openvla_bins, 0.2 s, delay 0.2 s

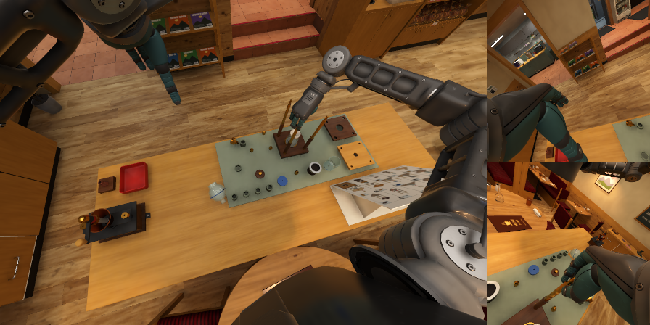R 215 -145 632, 1 40 92, -73 63 -26, 3, tips 15 37 124, 24 56 126, 6 55 125, -10 40 61. L -158 -167 324, 0 39 92, 52 79 -33, 96, tips 15 12 123, 21 -106 124, 4 -106 125, -13 -107 122. Head -31 67. Camera 797, 0 -39 -92

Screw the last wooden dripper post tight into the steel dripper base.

128 128 128 128 158 202 0 128 128 128 128 128 128 128 128 128 128 129 126 128 128 128 128 128 128 255 128 128 128 128 128 128 128 128 128 128 128 128 128 128
